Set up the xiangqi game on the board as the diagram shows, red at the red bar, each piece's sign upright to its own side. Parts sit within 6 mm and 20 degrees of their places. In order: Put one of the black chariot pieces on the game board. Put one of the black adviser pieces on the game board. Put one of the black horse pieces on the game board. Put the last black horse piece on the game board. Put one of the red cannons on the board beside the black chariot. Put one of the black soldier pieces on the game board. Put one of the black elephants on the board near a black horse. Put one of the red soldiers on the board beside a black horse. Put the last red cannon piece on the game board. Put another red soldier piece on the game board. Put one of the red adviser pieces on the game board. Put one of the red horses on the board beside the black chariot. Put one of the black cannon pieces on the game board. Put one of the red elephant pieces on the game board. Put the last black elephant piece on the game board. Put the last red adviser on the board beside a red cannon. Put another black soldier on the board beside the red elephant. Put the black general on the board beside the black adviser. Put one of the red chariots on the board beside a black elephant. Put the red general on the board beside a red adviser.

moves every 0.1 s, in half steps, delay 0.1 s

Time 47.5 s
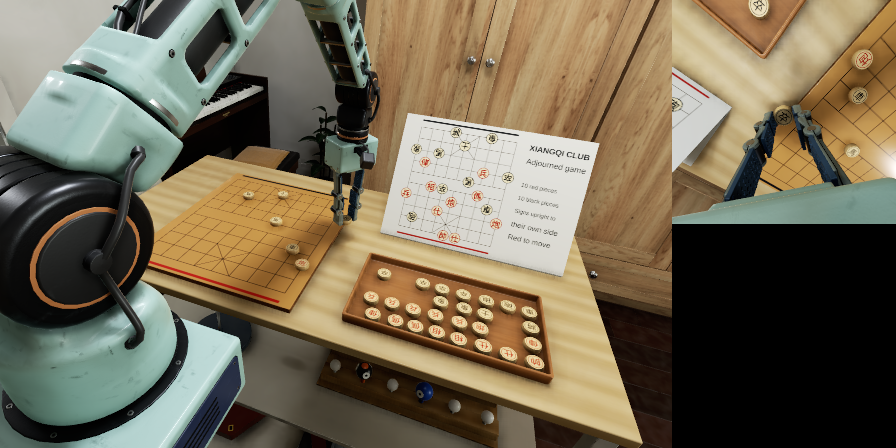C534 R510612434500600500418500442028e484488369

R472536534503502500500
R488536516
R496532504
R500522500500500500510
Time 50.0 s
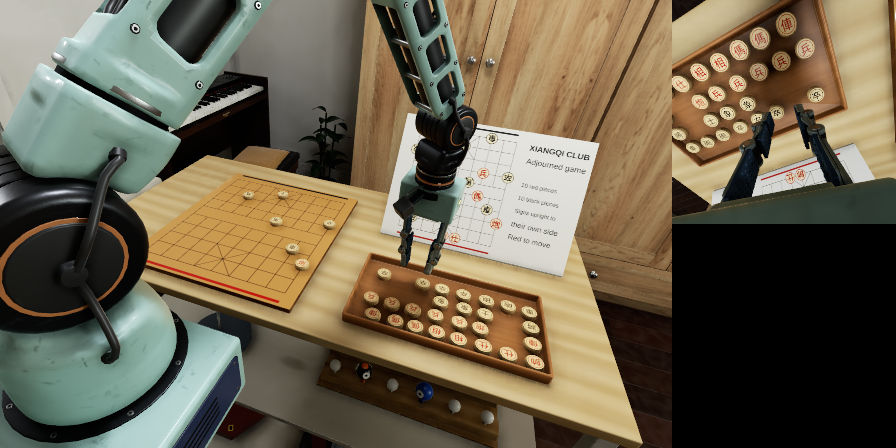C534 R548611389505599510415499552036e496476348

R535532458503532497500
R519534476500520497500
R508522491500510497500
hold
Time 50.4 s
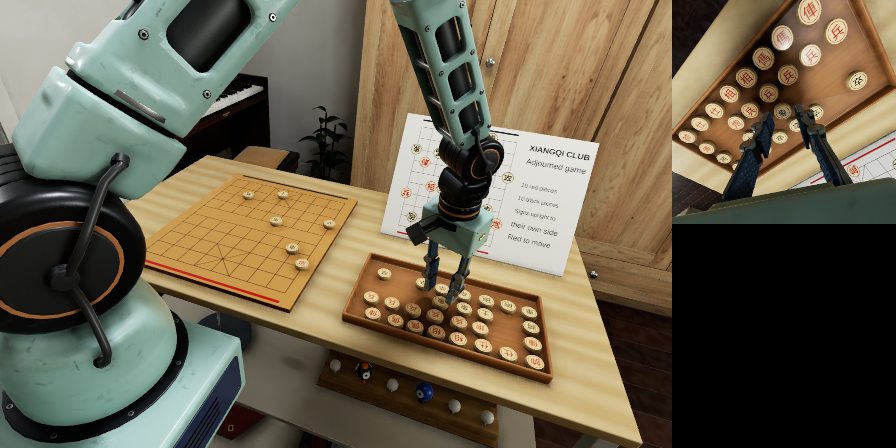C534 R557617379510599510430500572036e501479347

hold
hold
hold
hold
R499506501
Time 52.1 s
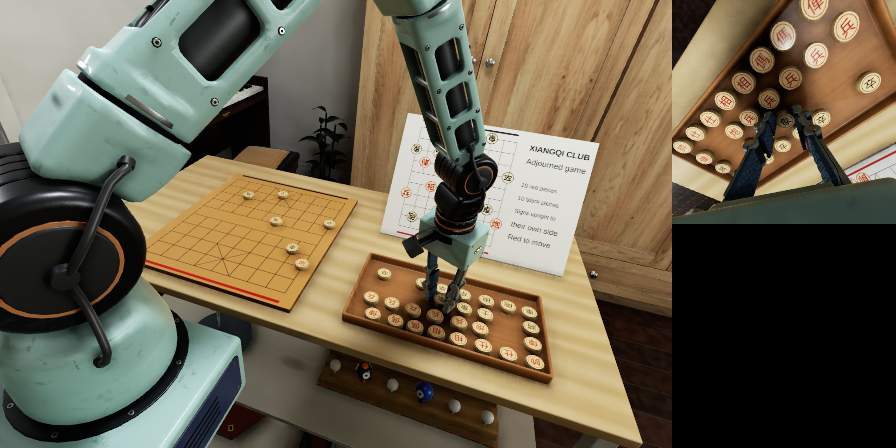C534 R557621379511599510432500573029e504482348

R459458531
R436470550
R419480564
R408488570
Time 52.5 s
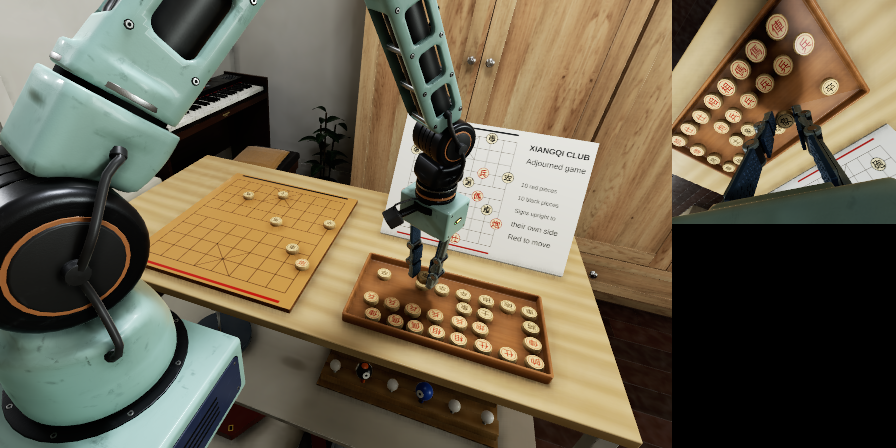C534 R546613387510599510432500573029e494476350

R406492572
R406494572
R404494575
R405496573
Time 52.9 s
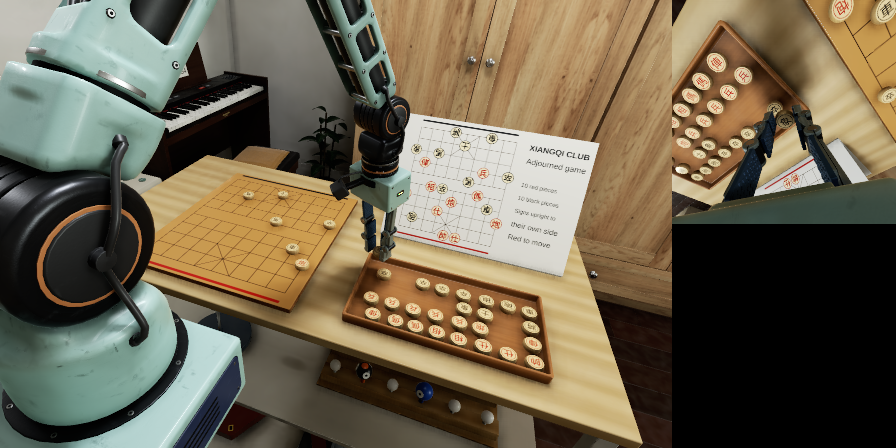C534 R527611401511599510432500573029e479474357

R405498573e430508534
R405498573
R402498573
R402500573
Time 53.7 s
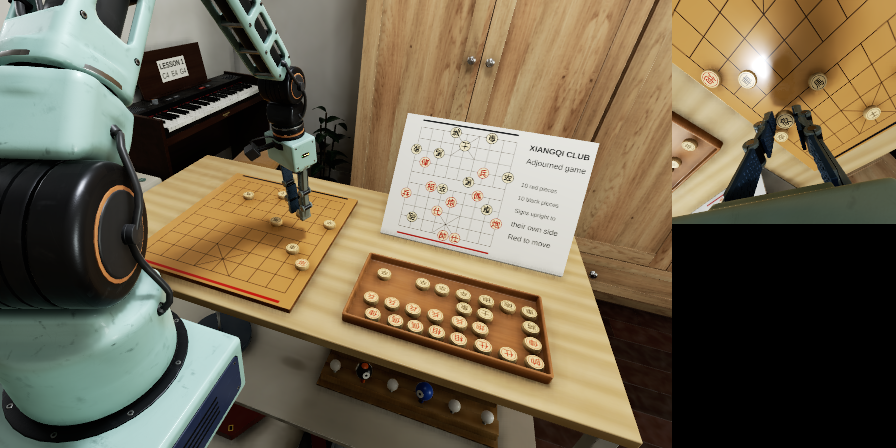C534 R482610435510599509431500573029e450479370

R403504572
R405504573
R405504573
R405506573
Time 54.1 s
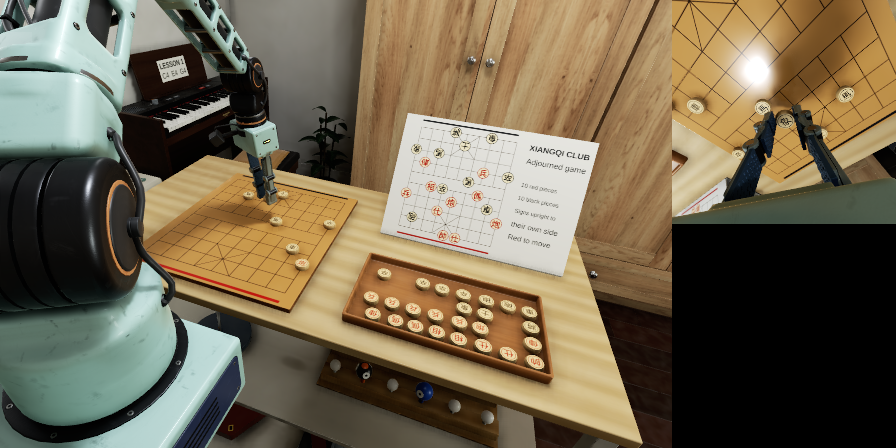C534 R460611451510599509431500573029e437488376

R405508573
R405510573
R408514570
R417518563
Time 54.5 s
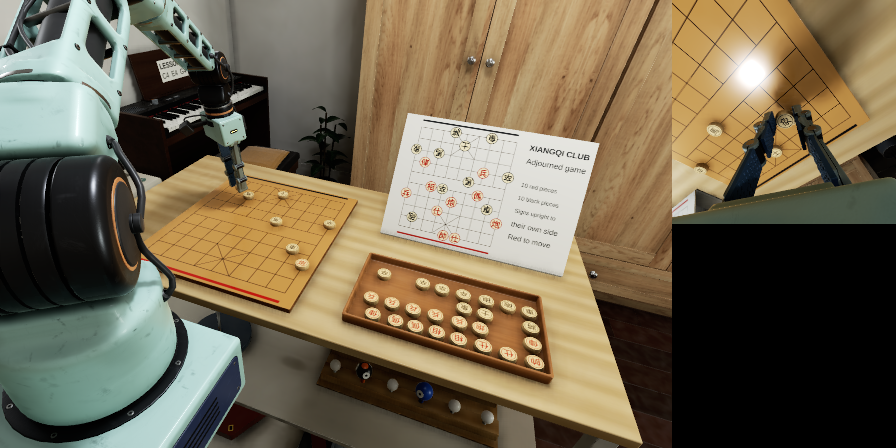C534 R439613466510599509431501573029e428501382

R432522552
R455528535
R473532521
R488528511
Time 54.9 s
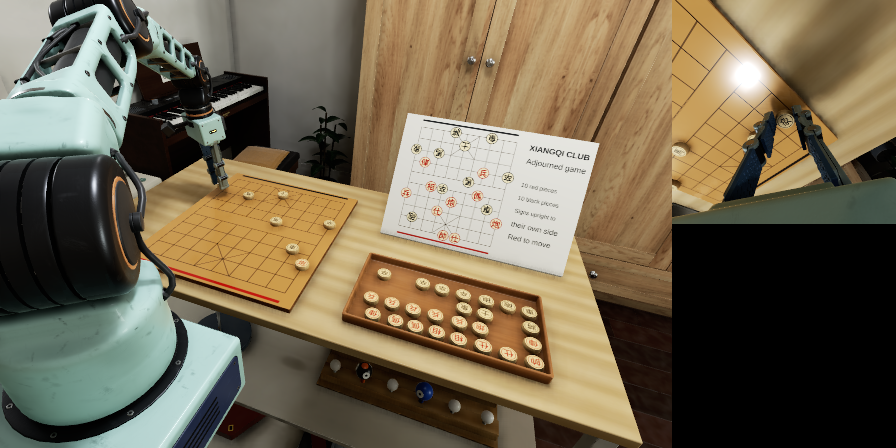C534 R426618476511599509431501573029e424518387

R497522503500500500510
R500512500500500500506
R501504501
hold
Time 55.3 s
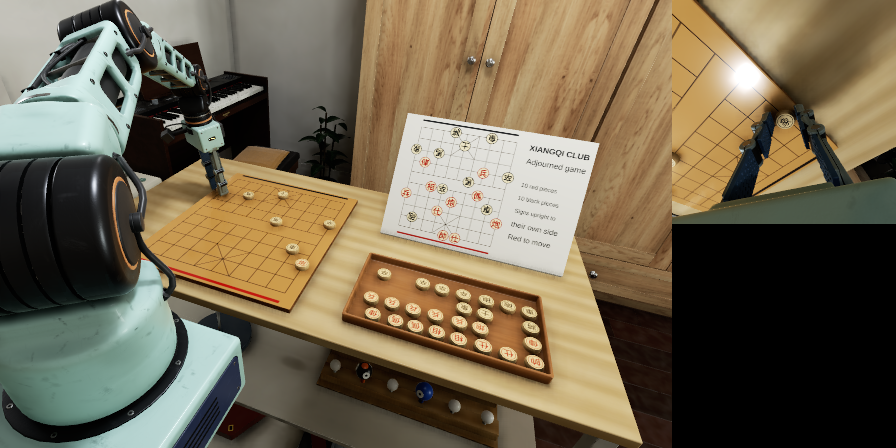C534 R425622477510599509431501573036e425523388

hold
hold
R500478500
R503458497
R519452482500508500500
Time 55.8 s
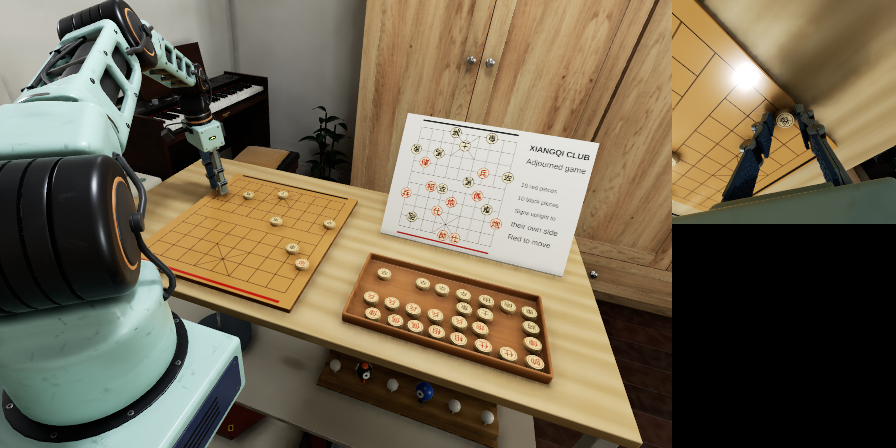C534 R425622477510599509431500573035e425522388

R539458465499516501500
R564468447499524501500e503424473
R581480430499530501500e506426473
R592486421497534503500
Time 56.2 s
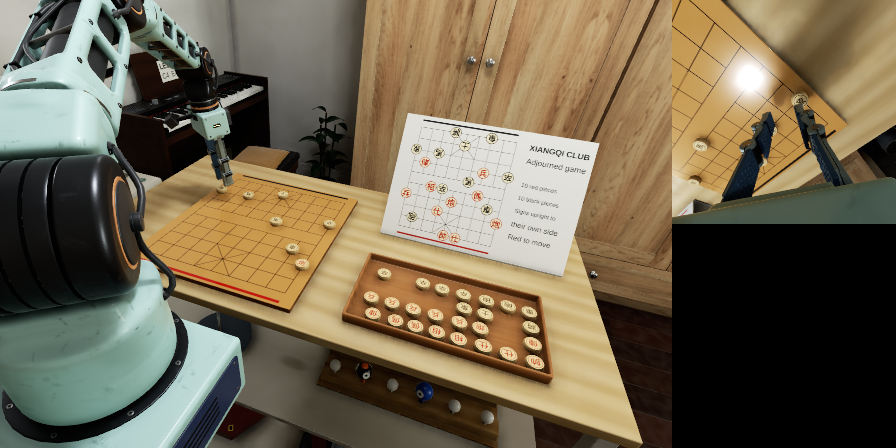C534 R433611470510599508440500580035e425507384

R595488418497538503500
R595494418496538502500
R596496417496538502500
R596496417497540503500
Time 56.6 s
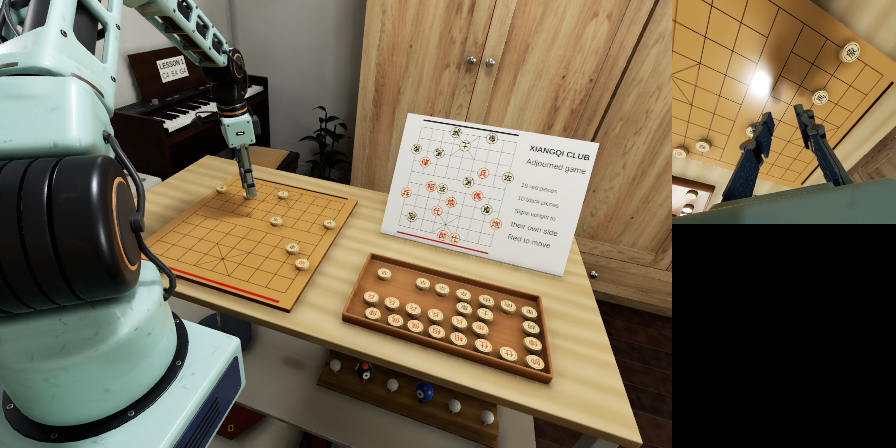C534 R454609452510599505464499593035e430493377

R596496417499540501500
R597498415499540501500
R596498417497538503500
R595500418497538503500
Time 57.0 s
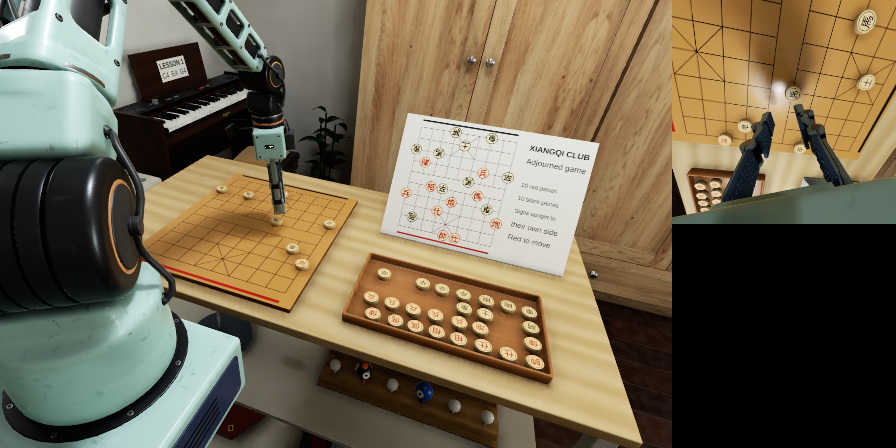C534 R475608434508600501493499600035e438483373

R596500417499538501500
R596500414500538503500
R597502415500538503500e549490490
R595504418500538503500e548496495
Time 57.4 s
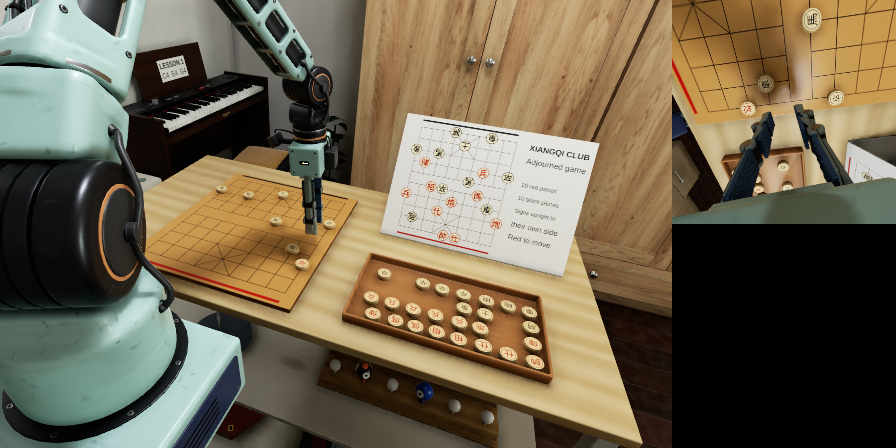C534 R496608416506600499523499597035e449478369

R595504416500538503500
R595504416500538503500
R597506415500540503500
R593512417500538503500
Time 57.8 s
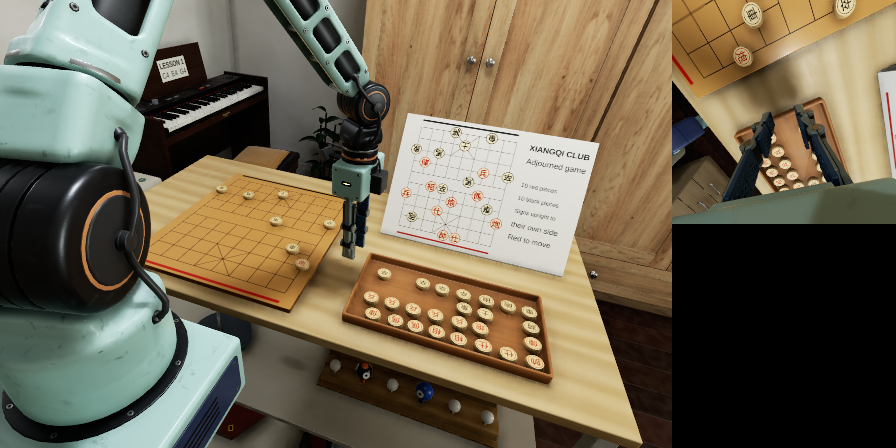C534 R518609397503600499550500587035e462478368

R591516420501536501500
R580520429501532501500
R566524441500528500500
R542530462500520500500
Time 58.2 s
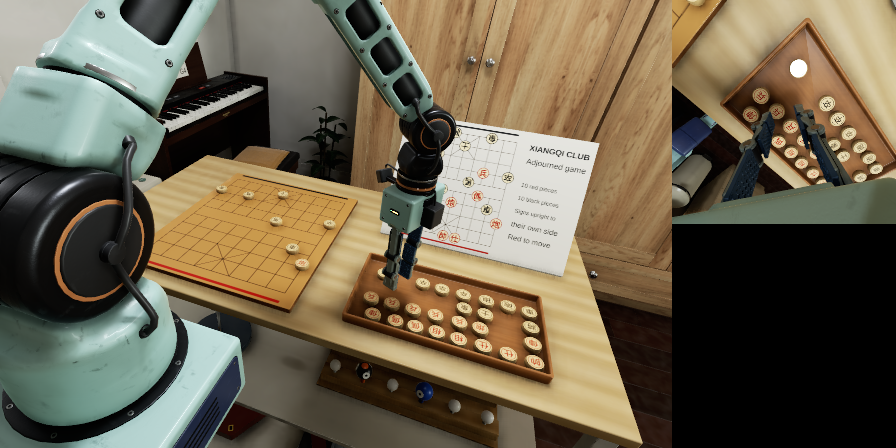C534 R538613380500600500572500569035e478481366

R524532479501514499500
R512522489
hold
hold
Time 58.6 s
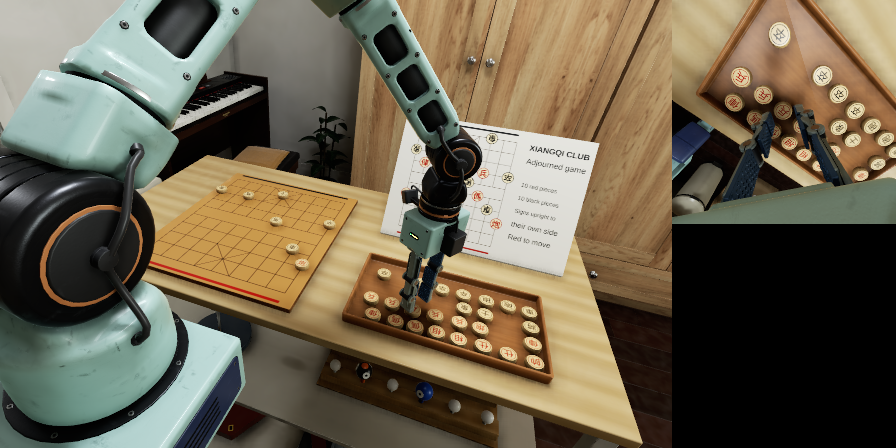C534 R544619375500600500579500561035e485485366

hold
hold
R499506499
R496514499
R496524499
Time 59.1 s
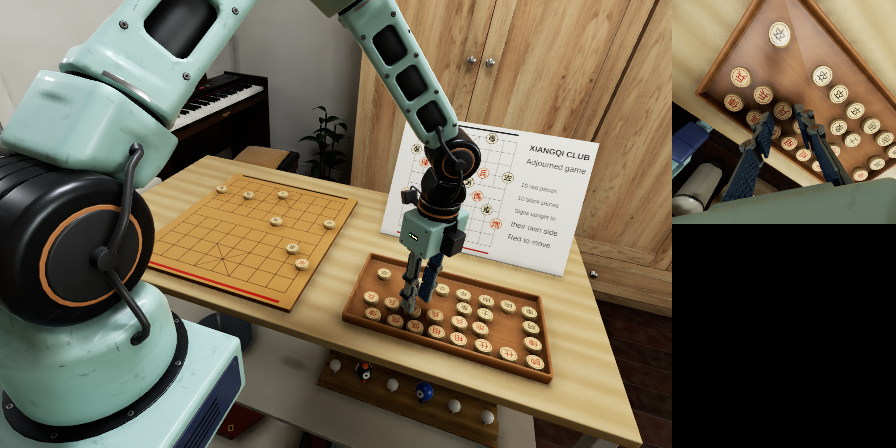C534 R544619375500600500579500561035e485485366

R500528500500500500465
R500520500
hold
R500500500
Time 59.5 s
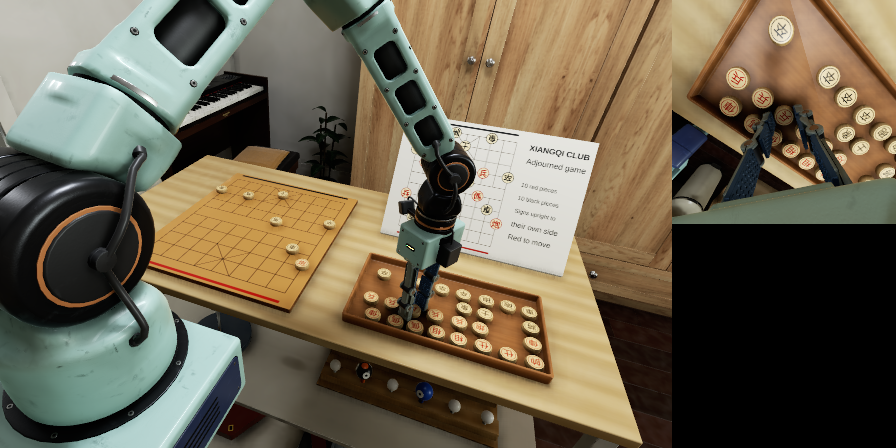C534 R544624374500600500579500561030e487488367

hold
hold
hold
hold
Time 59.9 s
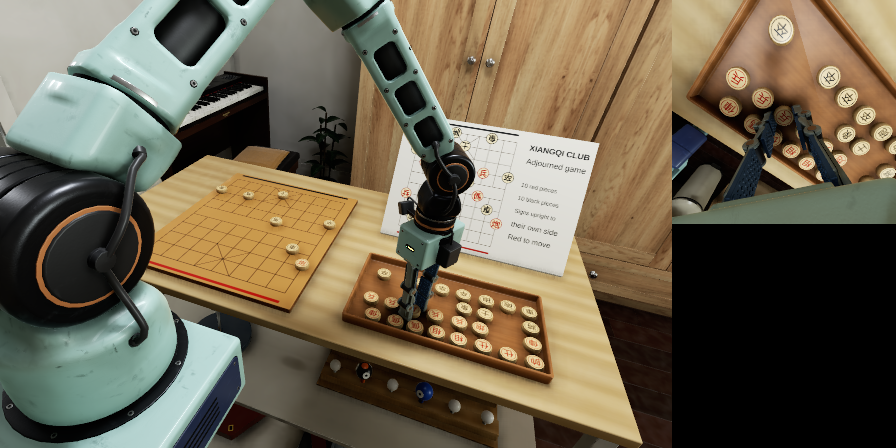C534 R544624374500600500579500561029e487488367

R500480500
R499458501500498500500
R492450509500486500500
R483456522499468501500
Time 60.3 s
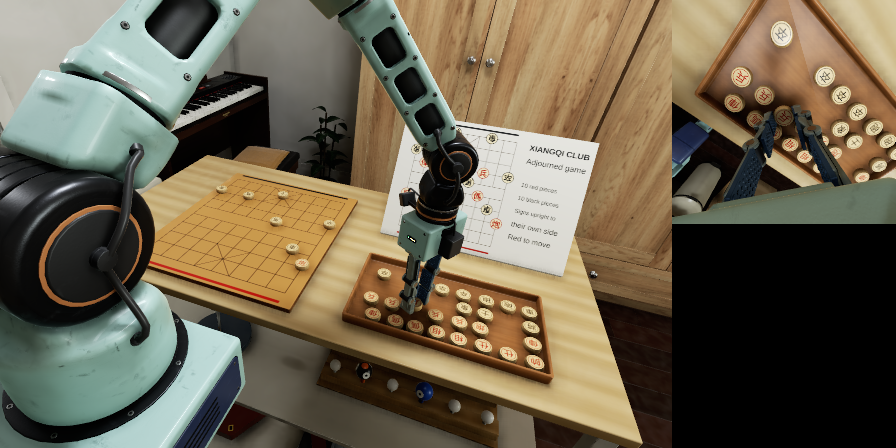C534 R544618375500600500578499563029e485485366

R470466540499450501500
R456474555499436501500
R450482562500428500500
R447488565500422500500
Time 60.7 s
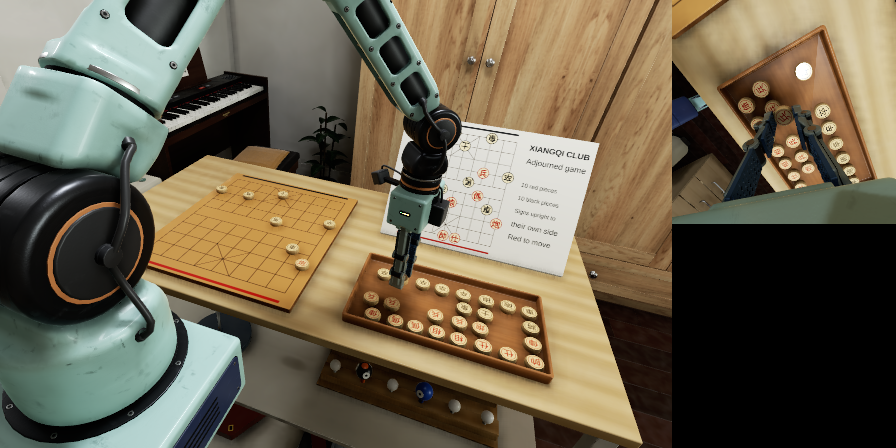C534 R536611384500600500546500589029e479479364

R444494568500420500500
R447496568501422501500
R447496568500420503500e481500507
R444496568499418501500
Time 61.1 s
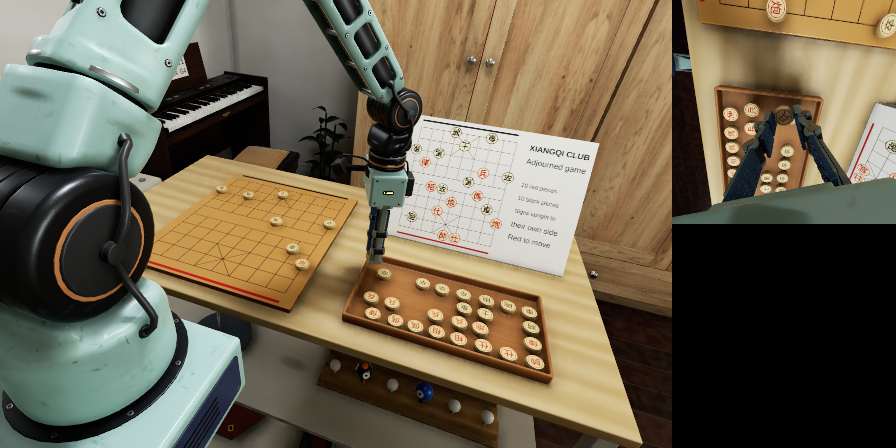C534 R524609399500600500486500599029e474477364

R444500568500420500500
R446500567501420501500
R444500568501418501500
R444500568501420501500
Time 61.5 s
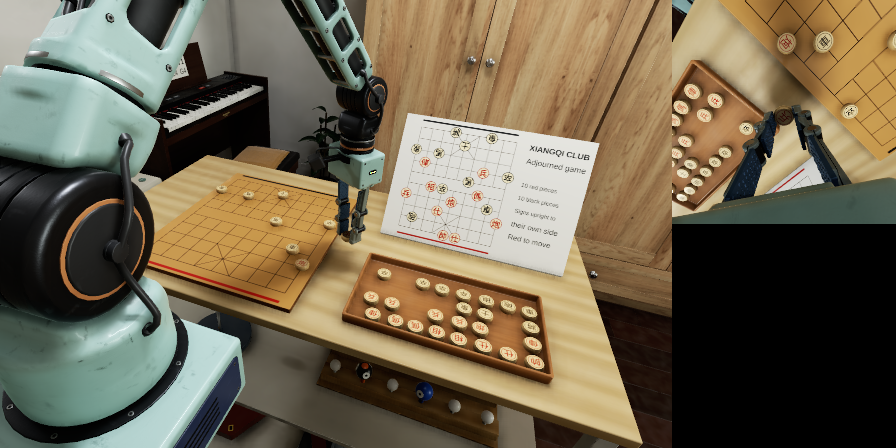C534 R511609414500600500431500572029e470478366

R446502567501422501500
R446504567500420500500
R444506568500420500500
R444506568501420501500
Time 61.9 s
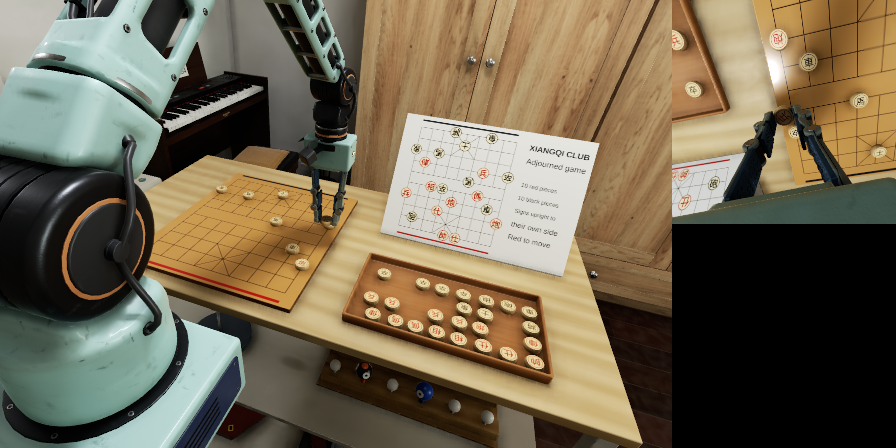C534 R499610428500600499402500519029e469481369

R447510568503418500500
R447512565503420500500
R454518558501430501500
R463522545501442501500
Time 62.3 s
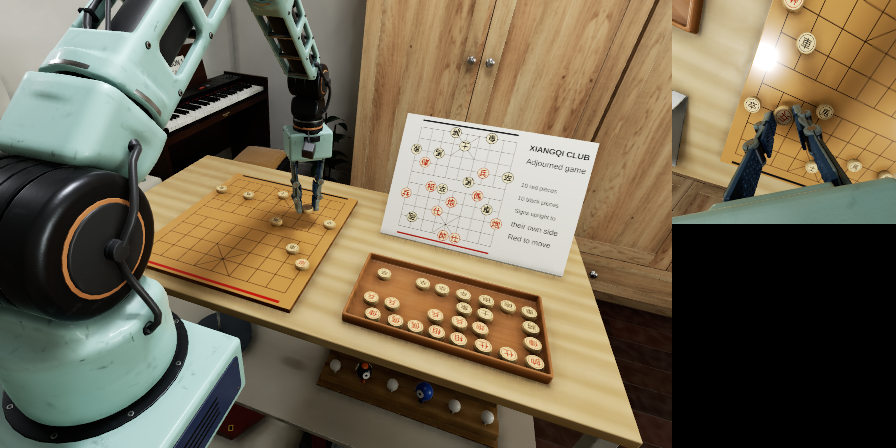C534 R487612443500600500409500459029e469488375

R477526528501456501500
R488526516503472500500
R495530506500486500500
R499532501500496500500
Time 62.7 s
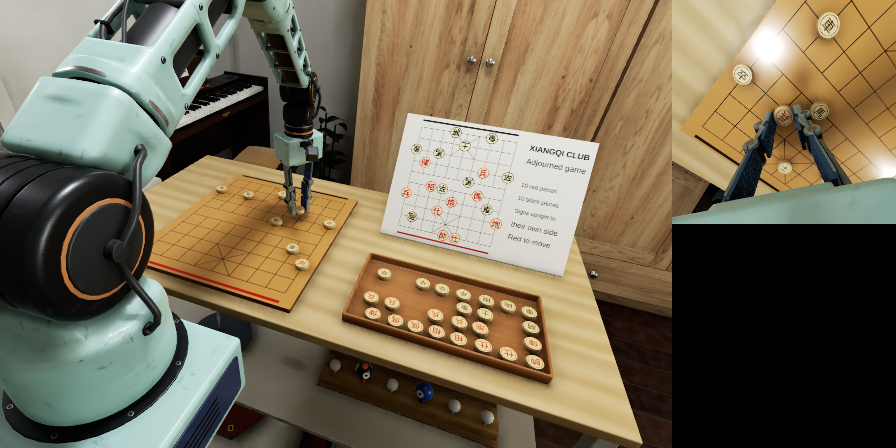C534 R483618448500600500425500434029e470495379

R500526500
R500514500500500500510
R500506500500500500506
hold
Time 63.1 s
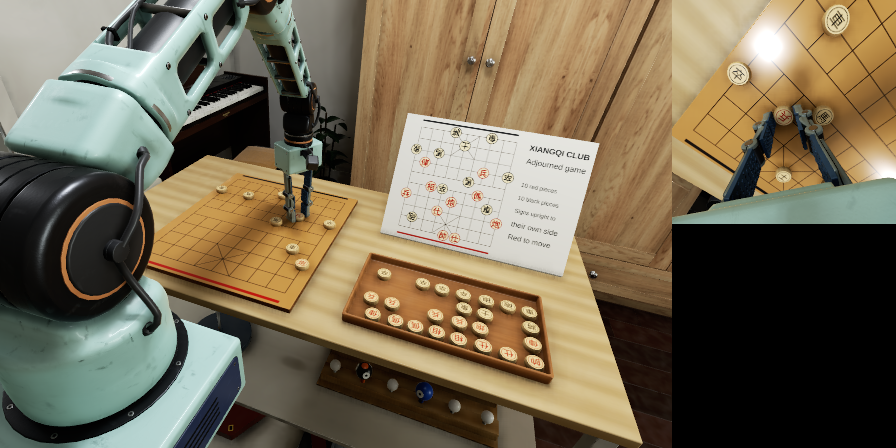C534 R483622449500600500425500433036e471498381

hold
hold
hold
R500480500
R503458497500502500500
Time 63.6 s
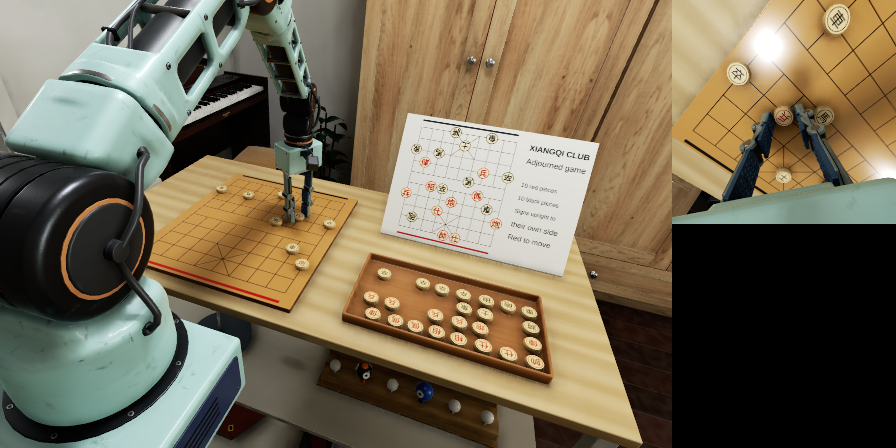C534 R483622449500600500425500434035e471498381

R516450482500510500500
R536456465500520500500
R561468447500530500500
R577478432500538500500
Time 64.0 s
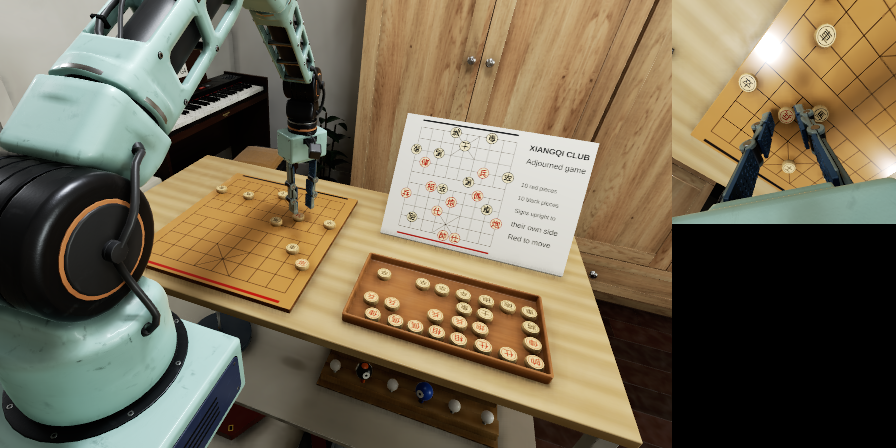C534 R486613445500600501420500440035e471491376

R584486422499546501500e522466466
R586490419497548500500
R589494419499550499500
R590496417500550500500
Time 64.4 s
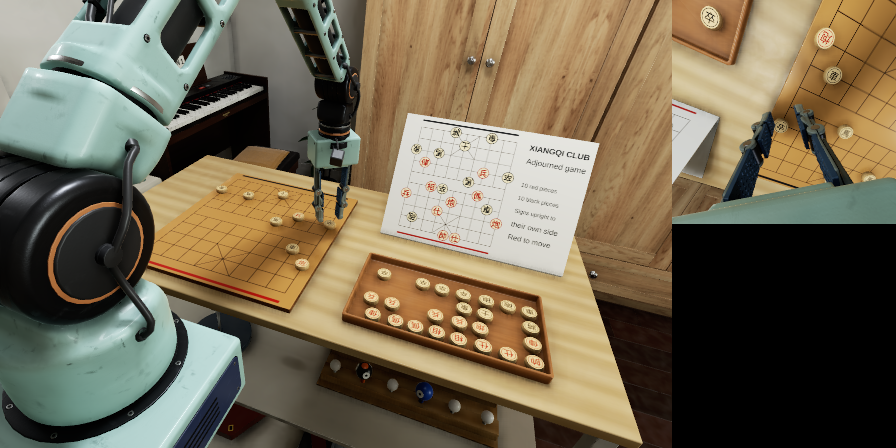C534 R504609428500600500405500469035e476483368

R592498416500550500500
R589498419499550499500
R588500417497548500500
R588502417499548501500
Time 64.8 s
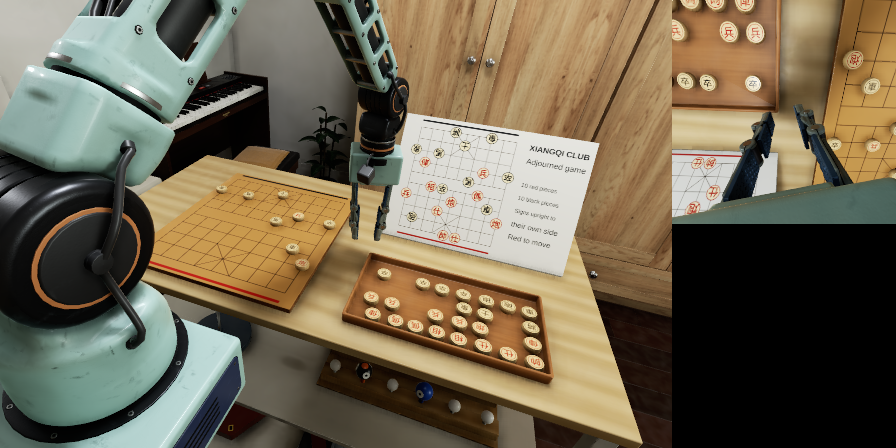C534 R525609410500600501400500507035e484479361

R592502416500550500500
R589502419499550499500
R586504419499548499500
R588508417500548500500
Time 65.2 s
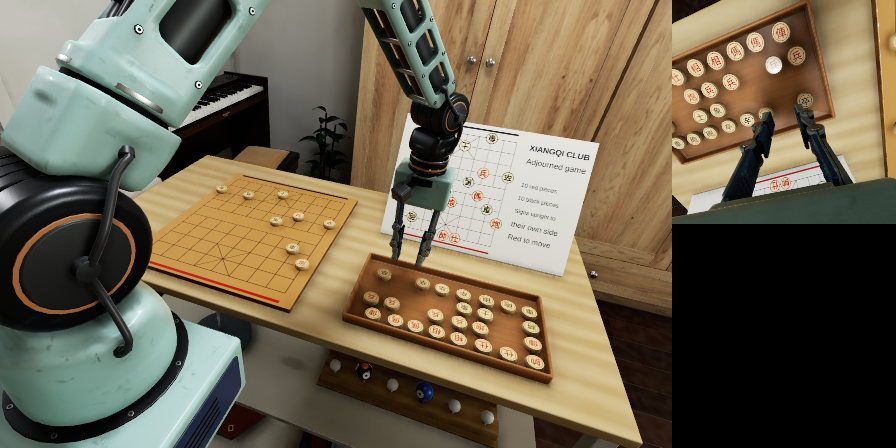C534 R544609392500600500410500544035e493479355

R589510419500548500500
R588514420499548499500
R573520431499542499500
R561524444500536497500
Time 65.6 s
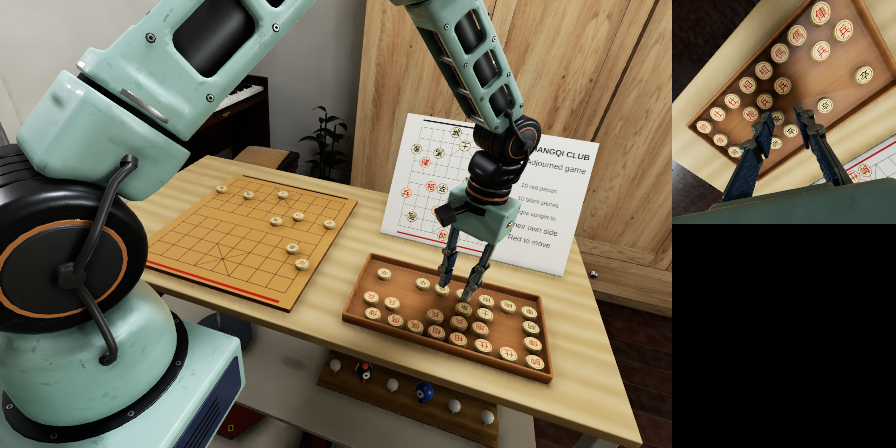C534 R564611374499600500432500574035e503484351

R542530462500528497500
R522532479500518500500
R508522491
hold
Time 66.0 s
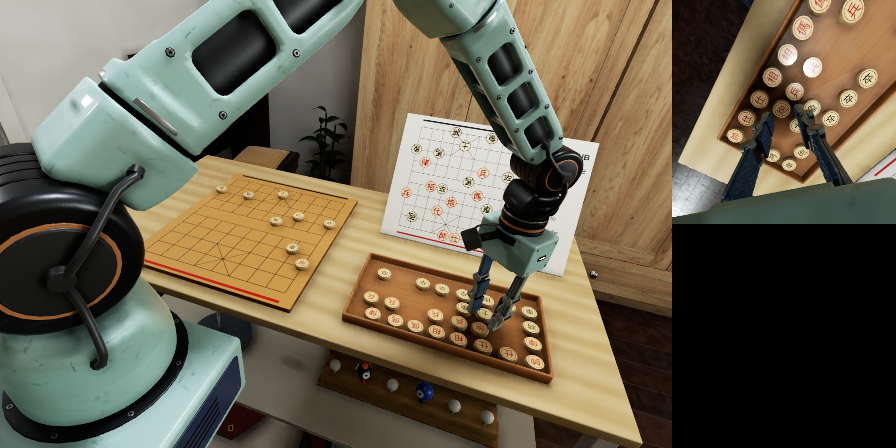C534 R574618365499600500450500587035e511490349

hold
hold
hold
hold
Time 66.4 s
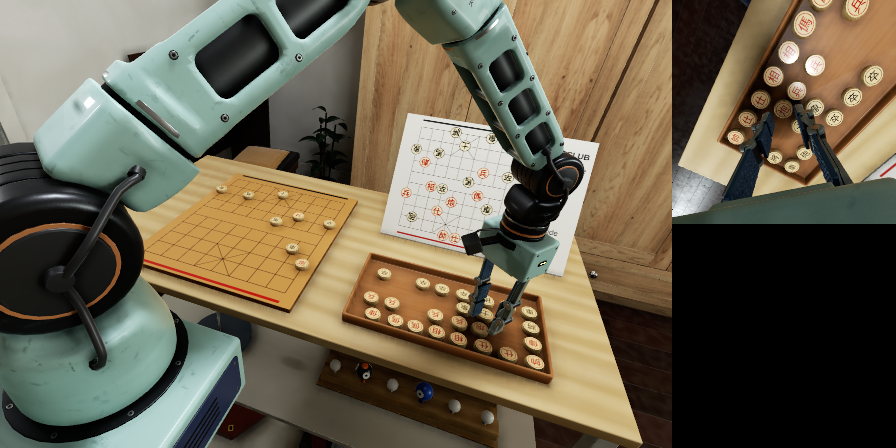C534 R574619365500600500450500587035e511491349

R501504501
R501512501
R501522501
R500528500500500500465
R500520500
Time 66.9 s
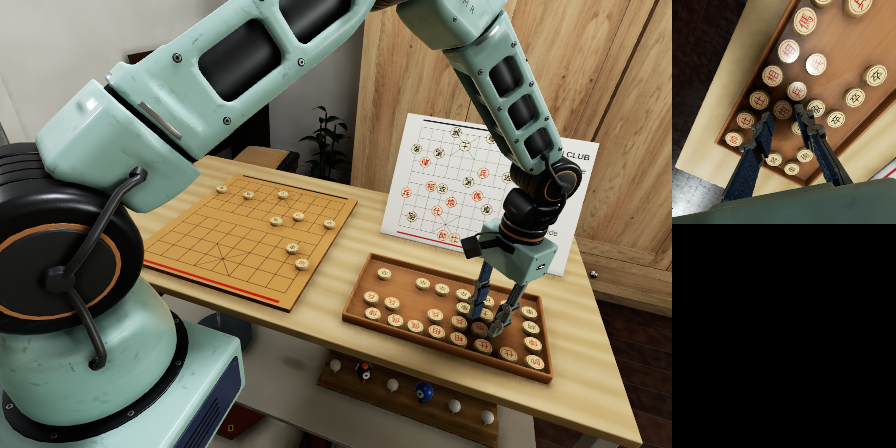C534 R575621366500600500450500587035e512493350

R500508500
hold
R500502500
hold
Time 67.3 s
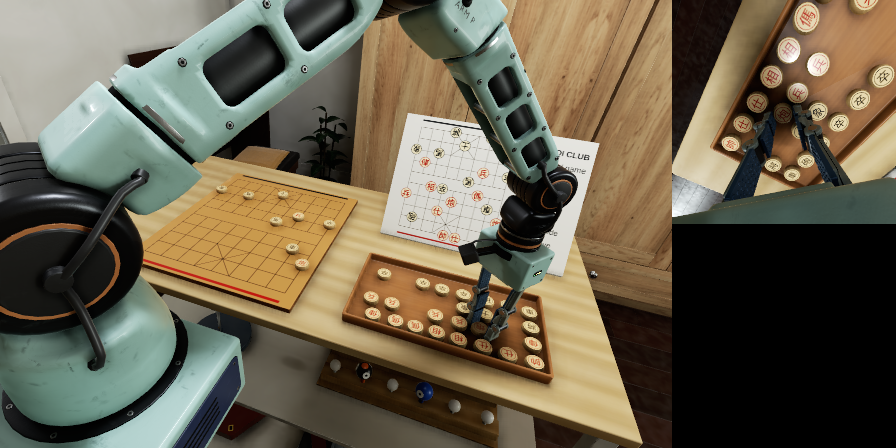C534 R574624365500600500450500587030e513494350

hold
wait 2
R500480500
R496460502500498500500
R479450511500486500500
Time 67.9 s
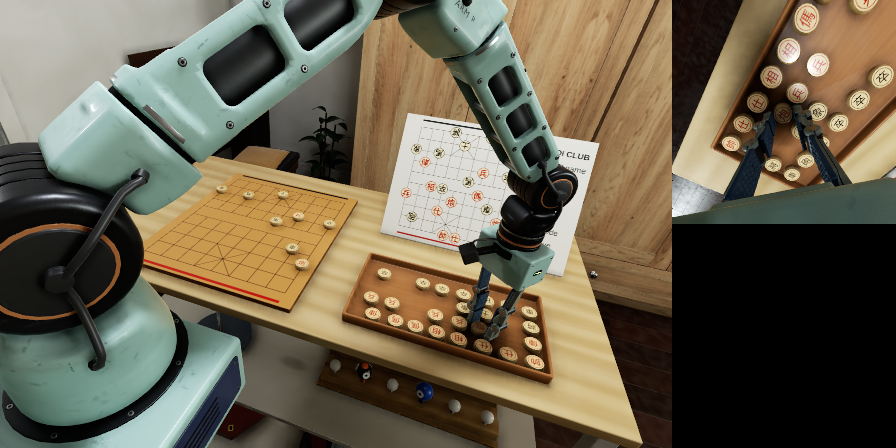C534 R574622366500600500450500587029e512493350

R456458522500470500500e460458502
R431468535500452500500
R409478545499436501500
R398486551499428501500
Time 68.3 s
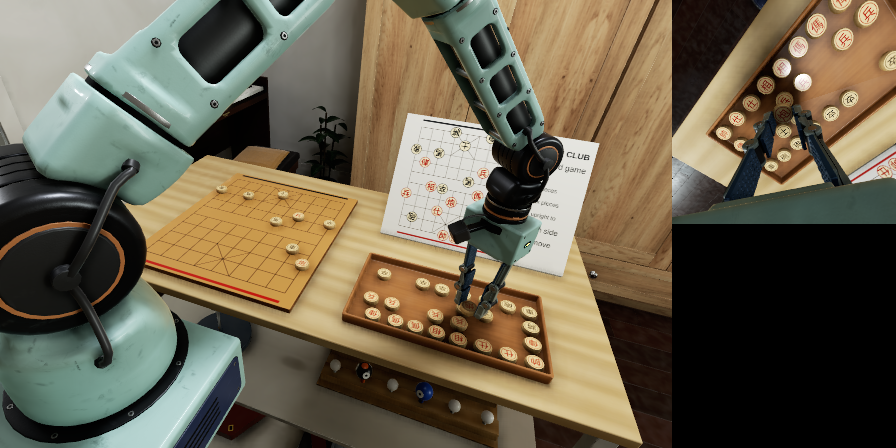C534 R565613370500600501432500574029e504484349

R392492554500422500500
R392494554500420500500
R392494554499420501500
R391496556499420501500
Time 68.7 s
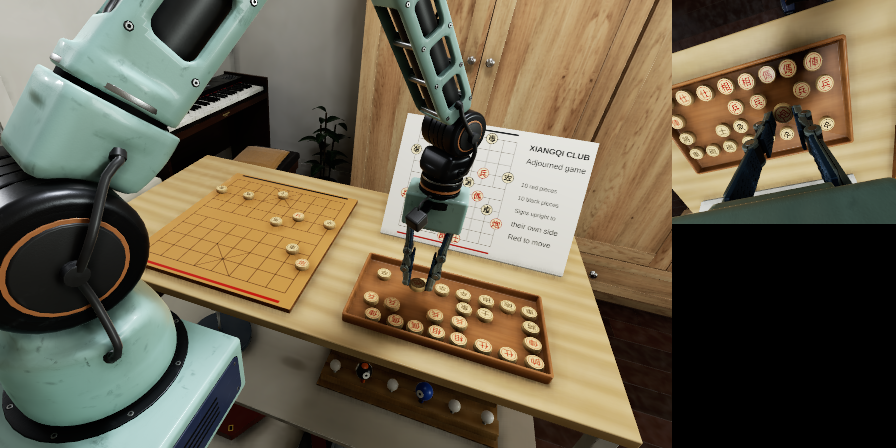C534 R545611380501600500405501532029e493475349

R392498554499422501500
R391500553500420503500
R391500553500422503500
R392500554501422501500
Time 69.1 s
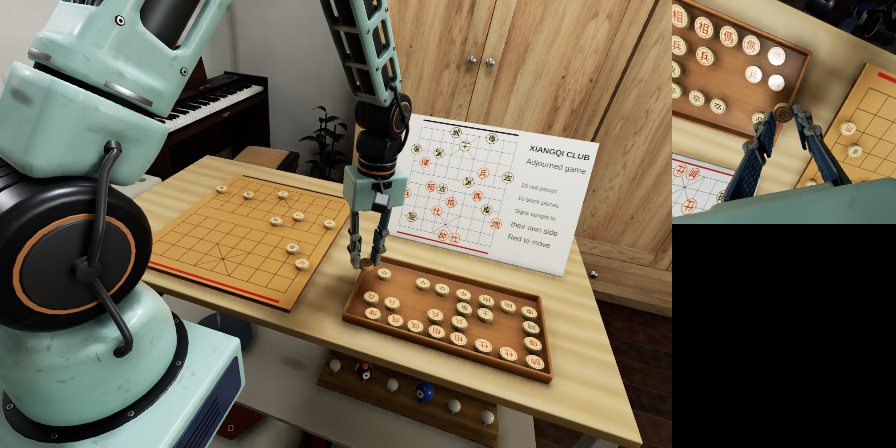C534 R521610392501600500404501471029e485471350

R391502556501420501500
R392502554500420500500
R395504551500424500500
R392504554500422503500
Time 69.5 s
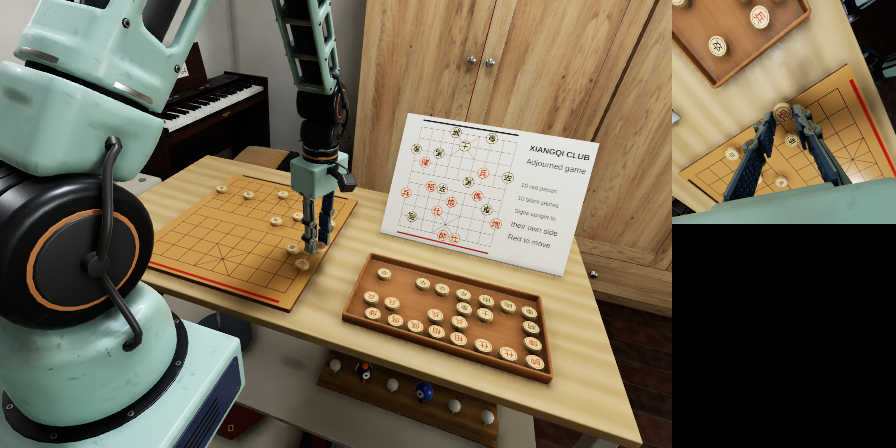C534 R494611404501600500445500416029e478471354

R392506554500422503500e471514533
R392512551501422501500e469520537
R394514553501422501500
R408518546501430501500
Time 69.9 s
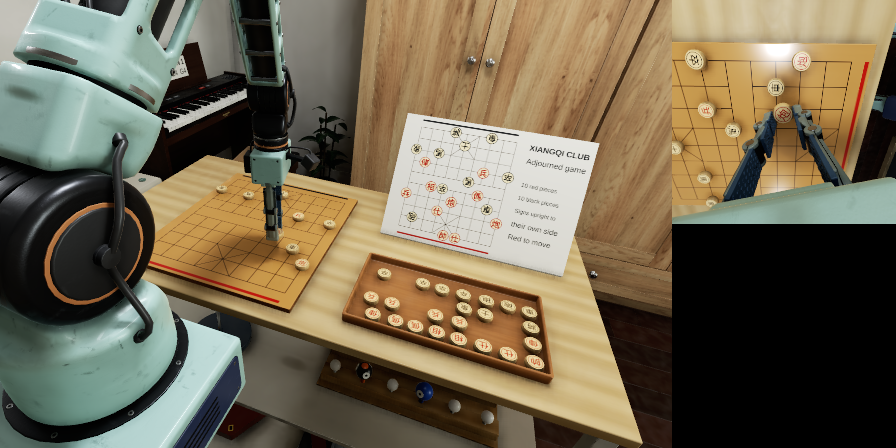C534 R470612416500600500502500400029e471474361

R425524535501442501500
R452530524501460501500
R471532514501472501500
R489530506501486501500
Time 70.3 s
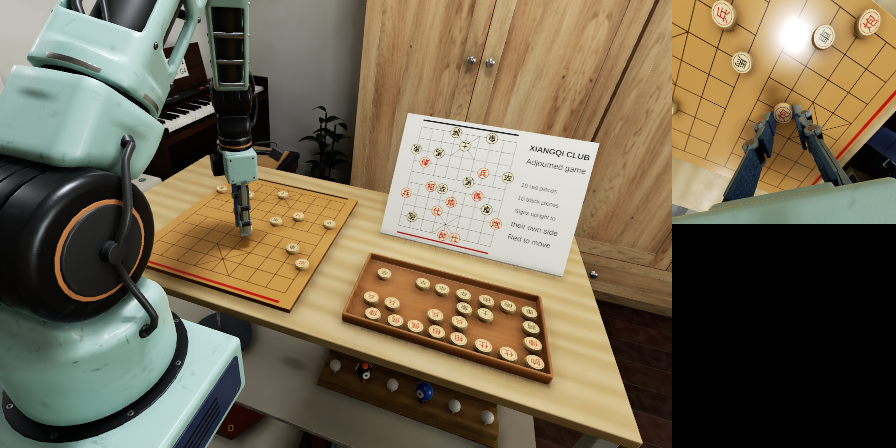C534 R454616423500600500543500410029e468481369

R496522502500496500510
R499512499500500500506
R501504499
hold
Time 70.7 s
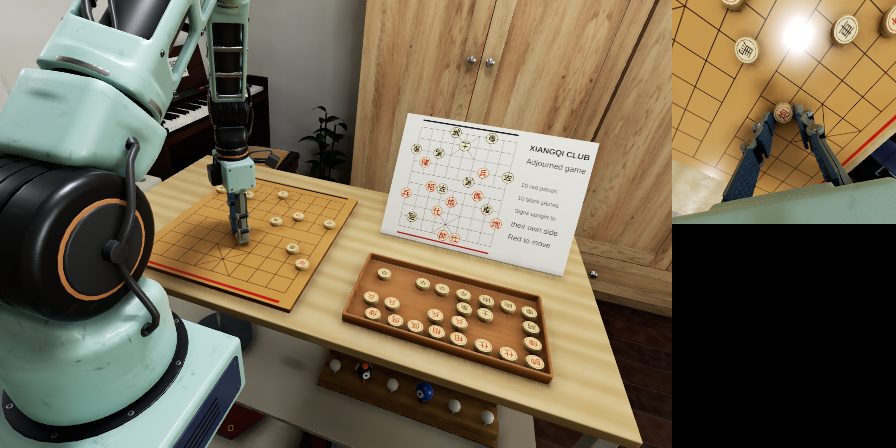C534 R451622425500600500551500414036e468484372

hold
hold
R500478500
R501458499500504500500
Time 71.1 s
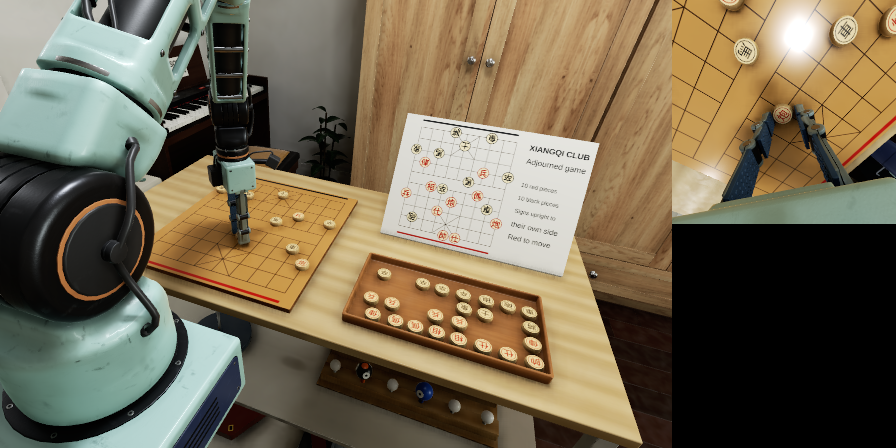C534 R452622425500600500551500414036e468484372

R511454494500516500500
R525460487500530500500
R547470475499546499500
R563478465499562499500
